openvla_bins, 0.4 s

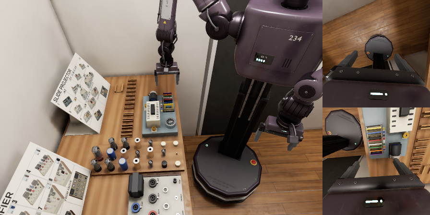R 33 -139 1089, 4 69 73, -100 6 0, 103. L 439 138 762, 5 69 73, -93 -24 28, 110. Base. Camera 864, -4 -69 -73

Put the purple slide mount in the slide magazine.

128 128 128 128 128 128 254 128 128 128 128 128 128 255 128 128 128
